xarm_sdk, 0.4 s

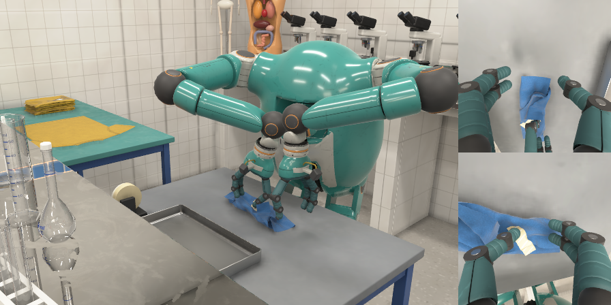R 334 -76 42, -1 -32 -95, -13 -94 32, 42, tips 0 -30 145, 12 28 147, -12 29 146. L 399 88 71, 0 0 -100, 87 -48 0, 70, tips 0 44 146, 12 -43 146, -12 -43 147. Base. Camera 1352 458 556, -82 -48 -31, -50 86 -1
right.set_servo_cartesian([334.4, -75.9, 42.3, 161.4, -1.7, -7.4])
right.set_gripper_position(280)
right.move_thumb(0.0, -30.2, 145.2)
right.move_index(11.5, 28.4, 146.7)
right.move_middle(-11.5, 28.7, 146.4)
left.set_servo_cartesian([398.6, 87.6, 70.7, -179.8, -0.1, 61.0])
left.set_gripper_position(470)
left.move_thumb(0.0, 44.1, 145.7)
left.move_index(11.5, -42.7, 146.5)
left.move_middle(-11.5, -42.8, 146.6)
base.move(0.0, 0.0, 0.0)

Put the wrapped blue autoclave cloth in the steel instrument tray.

right.set_servo_cartesian([331.8, -77.0, 43.3, 161.4, -1.7, -7.4])
right.set_gripper_position(285)
right.move_thumb(0.0, -30.5, 145.2)
right.move_index(11.5, 28.8, 146.8)
right.move_middle(-11.5, 29.4, 146.9)
left.set_servo_cartesian([398.7, 87.6, 70.4, -179.8, -0.1, 61.0])
left.set_gripper_position(475)
left.move_thumb(0.0, 44.4, 145.6)
left.move_index(11.5, -43.3, 146.3)
left.move_middle(-11.5, -43.3, 146.6)
base.move(0.1, -0.1, 0.0)
